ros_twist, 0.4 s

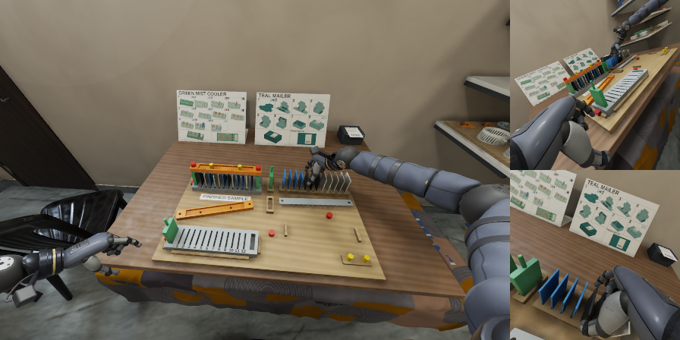R 662 -339 899, 9 32 -94, 97 -26 0, 46, tips 15 5 124, 15 88 126, 6 44 75, -10 40 66, -21 39 60. L 436 316 884, 2 -43 -90, -69 64 -32, 47, tips 15 -4 124, 15 -88 126, 6 -43 74, -10 -40 66, -22 -39 59. Base. Head -10 41. Camera 133 -14 1437, 74 -13 -66, -18 -98 0

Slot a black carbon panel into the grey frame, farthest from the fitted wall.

right_twist: {linear: {x: 0.000, y: 0.000, z: 0.000}, angular: {x: 0.00, y: 0.00, z: 0.00}}
right_gripper: {position: 0.043}
right_thumb: {thumb_x: 0.000, thumb_y: 0.009, thumb_z: -0.001}
right_index: {index_x: -0.003, index_y: -0.005, index_z: 0.000}
right_middle: {middle_x: 0.000, middle_y: 0.000, middle_z: 0.000}
right_ring: {ring_x: 0.000, ring_y: 0.000, ring_z: 0.000}
right_little: {little_x: 0.000, little_y: 0.000, little_z: 0.000}
left_twist: {linear: {x: -0.001, y: 0.000, z: -0.003}, angular: {x: 0.00, y: -0.01, z: -0.01}}
left_gripper: {position: 0.047}
left_thumb: {thumb_x: 0.000, thumb_y: 0.000, thumb_z: 0.000}
left_index: {index_x: 0.000, index_y: 0.000, index_z: 0.000}
left_middle: {middle_x: 0.000, middle_y: 0.000, middle_z: 0.000}
left_ring: {ring_x: 0.000, ring_y: 0.000, ring_z: 0.000}
left_little: {little_x: 0.000, little_y: 0.000, little_z: 0.000}
cmd_vel: {linear: {x: 0.000, y: 0.000}, angular: {z: 0.000}}
head: {pan: 0.00, tilt: 0.00}
